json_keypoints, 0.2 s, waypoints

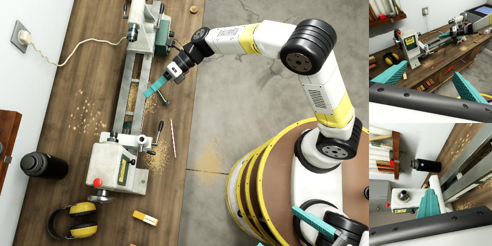R 732 -235 240, 68 64 -35, 1 -49 -87, 0. L 345 144 505, 67 -46 -58, -67 -72 -20, 110. Camera 565 103 1176, 3 -26 -97, -99 -12 0
{"right": {"points": [649.9, -312.5, 281.9, 731.6, -230.5, 248.8, 731.9, -240.3, 231.3]}, "left": {"points": [265.1, 199.8, 575.4, 301.5, 97.7, 492.5, 388.6, 190.7, 518.0]}}

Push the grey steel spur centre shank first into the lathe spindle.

{"right": {"points": [649.8, -312.5, 281.9, 731.6, -230.6, 248.7, 731.9, -240.4, 231.3]}, "left": {"points": [265.1, 199.7, 575.3, 301.5, 97.6, 492.4, 388.6, 190.7, 518.0]}}
